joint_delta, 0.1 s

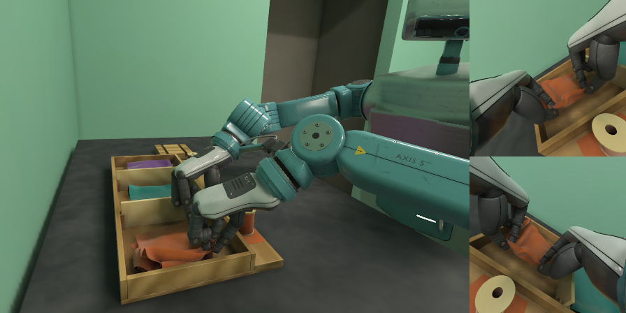R joints 90 21 -73 86 38 -64 68, 695 -23 834, 15 26 -95, 98 4 17, 0, tips 15 31 124, 18 45 123, 7 45 65. L joints 93 27 -76 89 42 -62 69, 695 62 835, 15 -25 -95, -99 2 -16, 0, tips 15 -28 124, 18 -44 123, 7 -44 66. Torso joints 142. Base. Camera 817 428 1087, -39 -88 -28, -92 38 7

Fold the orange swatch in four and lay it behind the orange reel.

R493504499514504488505500t500504499i500496499m500500500 L492505500517502490507499t500498499i500501500m500500501 B500500500
